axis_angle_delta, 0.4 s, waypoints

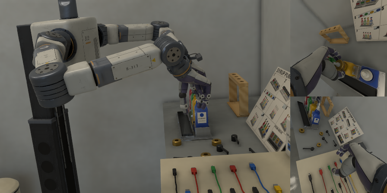R 560 -281 270, 0 1 -100, 61 79 0, 53, tips 15 13 124, 24 81 126, 7 81 125, -10 40 66, -21 39 59. L 530 241 194, 1 0 -100, -57 -82 0, 46, tips 15 -16 124, 24 -77 126, 7 -78 125, -10 -40 66, -22 -39 60. Base. Camera 667 -1284 587, -24 94 -26, 97 23 -9

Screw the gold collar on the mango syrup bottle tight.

right position: -0.1 0.1 0.0; rotation: -0.21 -0.98 -0.05 0.1; thumb: 0.0 0.0 0.0; index: 0.0 0.0 -0.1; middle: 0.0 0.0 0.0; ring: 0.0 0.0 -0.1; little: 0.0 0.0 0.0
left position: -0.1 0.0 -0.1; rotation: 0.34 0.91 -0.24 0.4; gripper: 4.3; thumb: 0.0 -0.2 0.0; index: 0.0 0.3 0.0; middle: 0.0 0.3 0.0; ring: 0.0 0.0 0.0; little: 0.0 0.0 0.0
base: 0.0 0.0 0.0
